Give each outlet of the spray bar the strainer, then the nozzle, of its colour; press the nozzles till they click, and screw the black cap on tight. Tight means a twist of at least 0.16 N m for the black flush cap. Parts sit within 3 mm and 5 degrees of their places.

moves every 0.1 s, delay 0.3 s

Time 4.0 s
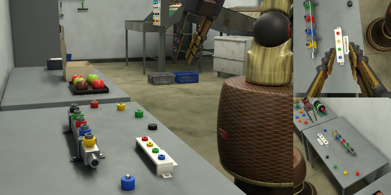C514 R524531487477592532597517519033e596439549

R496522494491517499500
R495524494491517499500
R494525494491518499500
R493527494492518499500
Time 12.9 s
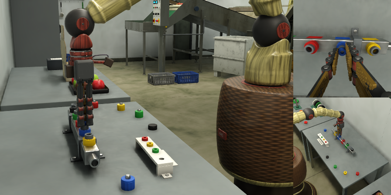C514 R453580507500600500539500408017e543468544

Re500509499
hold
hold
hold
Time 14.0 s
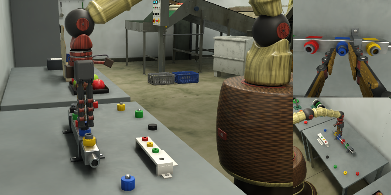C514 R453580507500600500539500408032e543468544

R506492502
R513486503
R529486505500499500500
R543492507500498500500
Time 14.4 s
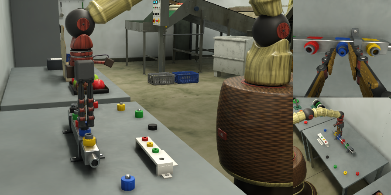C514 R454580507500600500539500408032e543468544

R551496508500497500500
R552497508500497500500
R552500508500497499500
R551503509500497499500
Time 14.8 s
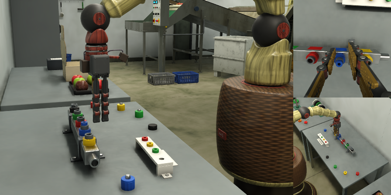C514 R467576509499600500541500409032e552461546

R549509508500497499500
R544515507500497499500
R531519506
R516518503
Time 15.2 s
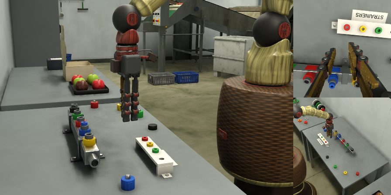C514 R488577512499600500545500410032e568453551

R506511502
R502504501
hold
hold
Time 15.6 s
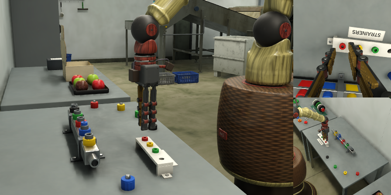C514 R499586513500600500546500411032e573453552

hold
hold
R500507501
R500516501
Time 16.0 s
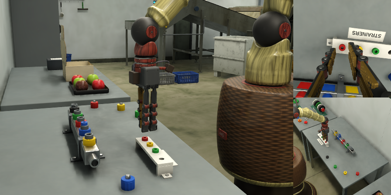C514 R499586513500600500546500411032e574453552

R500521501
R500518501
R501510501
hold
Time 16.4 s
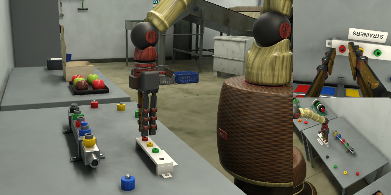C514 R499590513500600500546500411032e572454551

hold
R501499502500500500481
R500499501
hold
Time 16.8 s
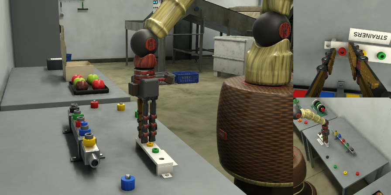C514 R499594513500600500546500411032e570457550

hold
hold
hold
hold
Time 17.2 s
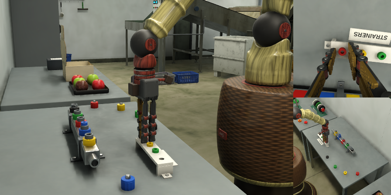C514 R498594513500600500546500411028e570457550

hold
R501498501500500500493
R501498501500500500504
hold
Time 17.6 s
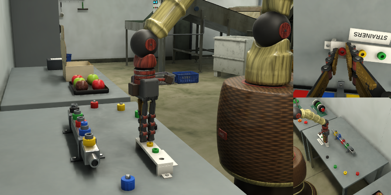C514 R499594513500600500546500411018e570457550

hold
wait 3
R501491502
R501483502
R500477501
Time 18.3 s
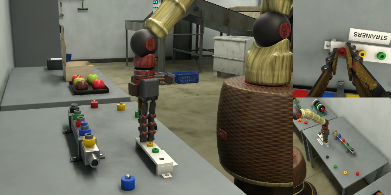C514 R499594513500600500546500411017e570457550

R500475501
R494466502
R487457505500502500500e503489506
R474456508500504500500e495492505
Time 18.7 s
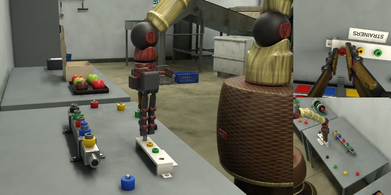C514 R498587513500600500546500411017e573453552

R463463511500506500500e483498500
R452475513500507500500e471504498
R447486515500507500500e464511497
R446494516500506500500e461515497
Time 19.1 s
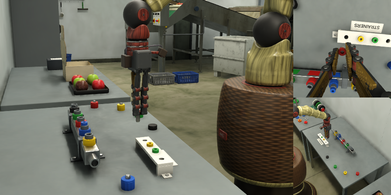C514 R489570516500600500542500409017e572449554

R446496516500506501500e459518497
R446497516501506502500e458520498
R449498515501506502500e459522498
R458498512500504501500e465520499
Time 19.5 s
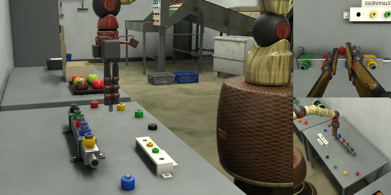C514 R466567522501600500533499406017e556454553

R470499509500503501500e475516500
R485498505e485510499
Re493506499
hold
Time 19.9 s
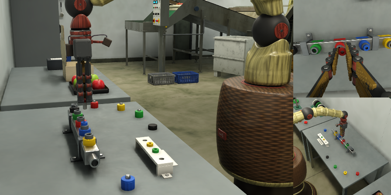C514 R449567526501600500527500404017e545460553

hold
R500499501
hold
R500503502
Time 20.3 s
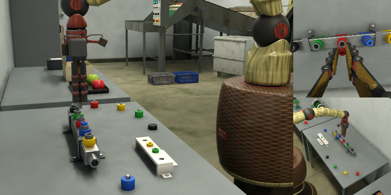C514 R447567527500600500527501404017e543461553

R501511502499500499500
R502516502
R501516502500500499500
R501514502
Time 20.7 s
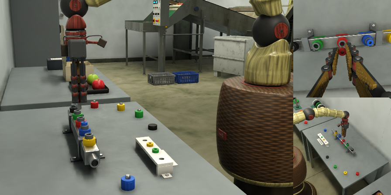C514 R447569527501600500527500404017e542462553

R501514501
R501513501
R501513501
R501509501
